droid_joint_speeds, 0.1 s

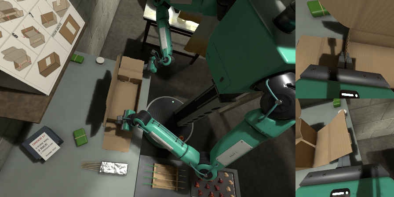R joints 52 47 -118 123 -11 -89 123, 408 -248 68, 71 -20 -67, -28 -96 0, 0. L joints 20 27 -47 97 18 -58 34, 592 121 42, 53 -22 -82, -27 -96 8, 3. Torso joints 801. Base. Camera 635 343 876, -26 -38 -88, -96 15 23

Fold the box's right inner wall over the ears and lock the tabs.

[0.14, -0.23, 0.22, 0.25, 0.33, -0.39, -0.20, 1.00, 0.04, -0.05, -0.08, -0.09, -0.11, -0.06, -0.03, 1.00, -0.013, 0.000, 0.000, 0.00]
